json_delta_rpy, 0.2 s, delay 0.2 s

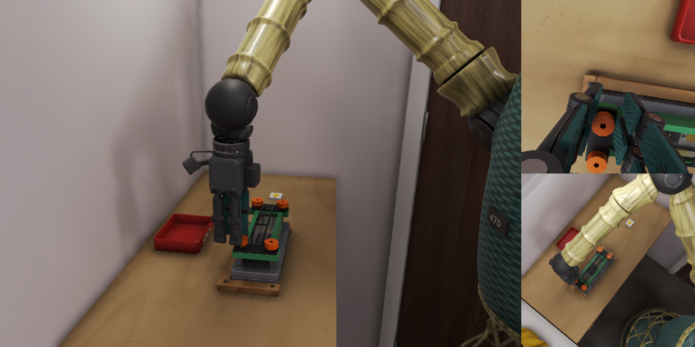R 643 -87 986, 1 1 -100, -33 -94 -1, 25. Camera 631 663 1364, -5 -94 -34, -100 5 1

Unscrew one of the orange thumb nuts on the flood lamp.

{"arm": {"position": {"x": -3.1, "y": 7.3, "z": 0.3}, "rotation": {"roll": -0.2, "pitch": 0.1, "yaw": 24.2}, "grip": 0.20}}
